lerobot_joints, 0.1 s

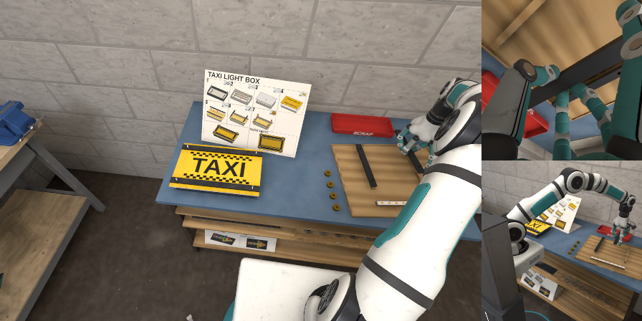R joints 30 51 64 0 65 -127, 649 -343 128, 0 0 -100, -11 99 0, 19, tips 0 -18 147, 89 -29 145, 10 14 146, -10 15 147, -89 -29 145. Torso joints 718. Base. Head 8 53. Camera 16 195 796, 59 8 -80, 14 -99 0
{"j1.pos": 30.3, "j2.pos": 50.9, "j3.pos": 64.4, "j4.pos": 0.0, "j5.pos": 64.9, "j6.pos": -126.8, "grip.pos": 12, "thumb_x.pos": 0.0, "thumb_y.pos": -17.7, "thumb_z.pos": 146.6, "index_x.pos": 88.7, "index_y.pos": -29.1, "index_z.pos": 144.7, "middle_x.pos": 10.3, "middle_y.pos": 14.5, "middle_z.pos": 145.8, "ring_x.pos": -9.6, "ring_y.pos": 14.5, "ring_z.pos": 146.6, "little_x.pos": -89.2, "little_y.pos": -28.9, "little_z.pos": 144.7, "t1.pos": 718.2, "forward.pos": 0.0, "left.pos": 0.0, "turn_left.pos": 0.0, "pan.pos": 8.0, "tilt.pos": 53.1}

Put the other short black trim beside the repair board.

{"j1.pos": 33.2, "j2.pos": 59.8, "j3.pos": 51.4, "j4.pos": -0.4, "j5.pos": 68.7, "j6.pos": -130.0, "grip.pos": 3, "thumb_x.pos": 0.0, "thumb_y.pos": 0.3, "thumb_z.pos": 136.1, "index_x.pos": 88.7, "index_y.pos": -29.2, "index_z.pos": 144.6, "middle_x.pos": 7.2, "middle_y.pos": 0.5, "middle_z.pos": 138.8, "ring_x.pos": -5.6, "ring_y.pos": -0.5, "ring_z.pos": 138.6, "little_x.pos": -89.3, "little_y.pos": -28.9, "little_z.pos": 144.6, "t1.pos": 718.1, "forward.pos": -0.1, "left.pos": 0.1, "turn_left.pos": 0.0, "pan.pos": 7.9, "tilt.pos": 53.1}
